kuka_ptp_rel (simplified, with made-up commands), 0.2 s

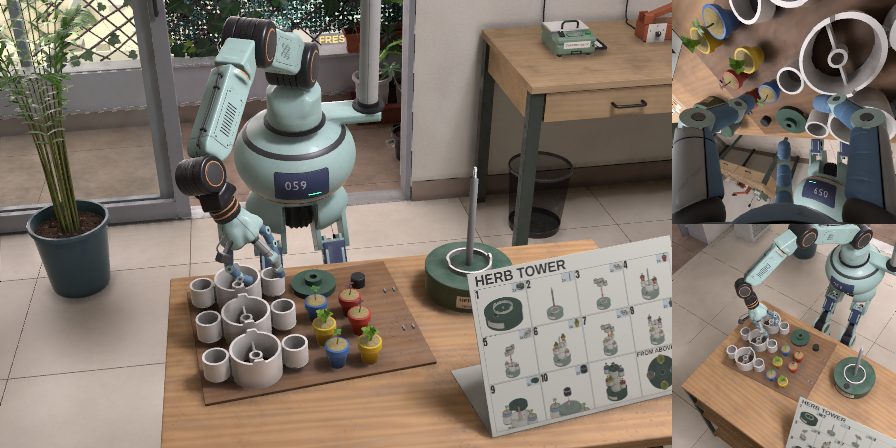R joints 23 50 66 29 70 110, 574 -134 160, 0 44 -90, -83 -50 -25, 74, tips 0 -45 147, 39 23 146, -39 23 147. Torso joints 284. Base. Camera 2030 -200 1142, -85 12 -52, 16 99 -2

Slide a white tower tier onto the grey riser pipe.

PTP_REL {A1 4.19, A2 3.44, A3 -3.33, A4 2.98, A5 -0.49, A6 -5.94}
